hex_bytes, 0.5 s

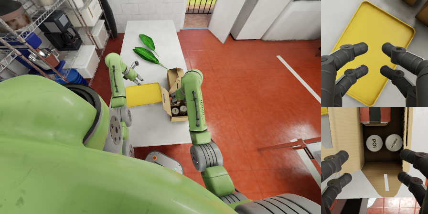R 125 576 371, -2 97 24, 100 0 8, 70, tips 18 -43 147, 18 43 146, -18 43 146, -18 -43 146. L -156 600 562, 36 88 30, 64 0 -77, 18, tips 19 17 147, 18 -17 147, -18 -17 147, -18 17 147. Base. Camera 822, 0 87 49, 100 0 0

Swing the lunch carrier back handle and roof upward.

7F04AA8148008008007298008008008008008008008008008008008007FE806800800800800DB9800800800800800800800800800800800800800800800
